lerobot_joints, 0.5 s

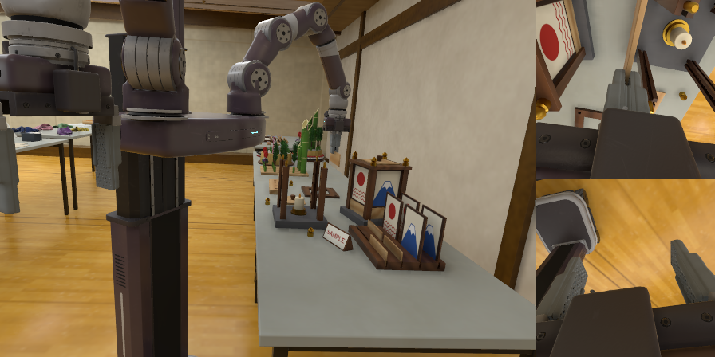R joints 60 26 3 117 0 34 -60, 238 -498 350, 0 0 -100, 0 -100 0, 94. L joints 63 31 21 97 0 31 -124, 246 545 286, 1 1 -100, -87 -49 -1, 4. Torso joints 870. Base. Camera 570 -701 443, -42 88 -22, 89 44 5
{"right_j1.pos": 60.1, "right_j2.pos": 26.0, "right_j3.pos": 3.3, "right_j4.pos": 116.7, "right_j5.pos": 0.0, "right_j6.pos": 34.1, "right_j7.pos": -60.1, "right_grip.pos": 100, "left_j1.pos": 62.6, "left_j2.pos": 30.6, "left_j3.pos": 21.0, "left_j4.pos": 96.6, "left_j5.pos": 0.4, "left_j6.pos": 31.2, "left_j7.pos": -123.5, "left_grip.pos": 4, "t1.pos": 870.5, "forward.pos": 0.0, "left.pos": 0.0, "turn_left.pos": 0.0}

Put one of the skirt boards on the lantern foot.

{"right_j1.pos": 60.1, "right_j2.pos": 26.0, "right_j3.pos": 3.3, "right_j4.pos": 116.7, "right_j5.pos": -0.1, "right_j6.pos": 34.1, "right_j7.pos": -60.0, "right_grip.pos": 100, "left_j1.pos": 70.8, "left_j2.pos": 24.8, "left_j3.pos": 20.8, "left_j4.pos": 100.8, "left_j5.pos": -0.2, "left_j6.pos": 33.3, "left_j7.pos": -131.1, "left_grip.pos": 0, "t1.pos": 870.5, "forward.pos": 0.0, "left.pos": 0.1, "turn_left.pos": 0.0}
